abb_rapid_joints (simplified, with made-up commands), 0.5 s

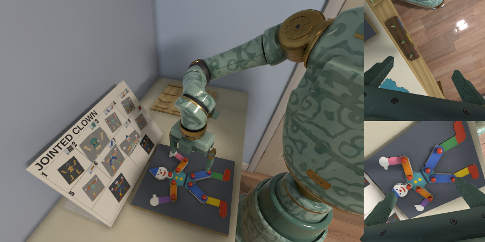R joints 45 49 -45 121 114 -136 81, 398 -249 138, 1 0 -100, -42 91 0, 110. L joints 106 32 -111 115 -114 86 -124, 412 119 178, 0 0 -100, 0 100 0, 110. Torso joints 337. Base. Camera 596 7 603, -39 -61 -69, -85 53 1
T_ROB_R: MoveAbsJ [44.9,48.8,-44.6,121.3,113.7,-135.7,81.4], v10, fine, tool0;
T_ROB_R: g_MoveTo 110.0;
T_ROB_L: MoveAbsJ [106.4,32.5,-110.7,114.9,-114.2,86.1,-124.2], v10, fine, tool0;
T_ROB_L: g_MoveTo 110.0;
Set_torso [337.5];
Set_base [0.0,0.0,0.0];

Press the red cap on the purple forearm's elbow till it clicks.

T_ROB_R: MoveAbsJ [44.3,50.3,-44.8,122.8,113.9,-135.1,82.8], v20, fine, tool0;
T_ROB_L: MoveAbsJ [106.3,32.4,-110.8,114.8,-114.2,86.1,-124.2], v10, fine, tool0;
Set_base [0.0,0.1,0.0];
